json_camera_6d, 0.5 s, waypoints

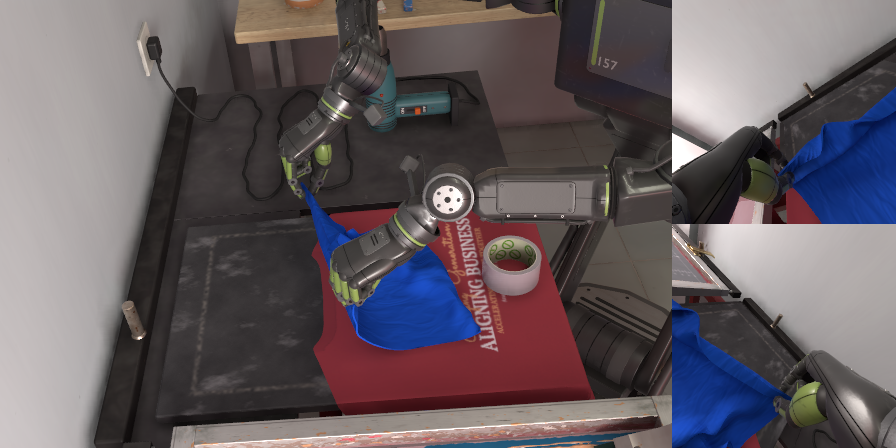R -49 -57 1307, 1 80 59, -93 22 -28, 0, tips 16 39 123, 16 56 124, 7 45 63, -10 43 56, -22 42 51. L 25 107 1112, -9 77 63, 97 -8 23, 0, tips 16 -40 123, 16 -57 124, 6 -45 63, -10 -43 56, -22 -42 51. Camera 946, -8 -74 -66
{"right": {"position": [-0.049, -0.057, 1.307], "rotation": [0.358, 0.552, -0.753, -0.934, 0.221, -0.281], "gripper": 0.000, "thumb": [0.016, 0.039, 0.123], "index": [0.016, 0.056, 0.124], "middle": [0.007, 0.045, 0.063], "ring": [-0.010, 0.043, 0.056], "little": [-0.022, 0.042, 0.051]}, "left": {"position": [0.025, 0.107, 1.112], "rotation": [-0.228, -0.632, 0.741, 0.970, -0.077, 0.232], "gripper": 0.000, "thumb": [0.016, -0.040, 0.123], "index": [0.016, -0.057, 0.124], "middle": [0.006, -0.045, 0.063], "ring": [-0.010, -0.043, 0.056], "little": [-0.022, -0.042, 0.051]}}

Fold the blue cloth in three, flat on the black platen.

{"right": {"position": [-0.059, -0.047, 1.313], "rotation": [0.354, 0.551, -0.756, -0.935, 0.202, -0.291], "gripper": 0.000, "thumb": [0.017, 0.050, 0.119], "index": [0.018, 0.046, 0.120], "middle": [0.007, 0.045, 0.063], "ring": [-0.011, 0.043, 0.056], "little": [-0.021, 0.042, 0.051]}, "left": {"position": [0.015, 0.118, 1.118], "rotation": [-0.227, -0.628, 0.744, 0.968, -0.062, 0.243], "gripper": 0.000, "thumb": [0.016, -0.048, 0.120], "index": [0.018, -0.046, 0.120], "middle": [0.006, -0.045, 0.063], "ring": [-0.010, -0.043, 0.056], "little": [-0.021, -0.041, 0.052]}}
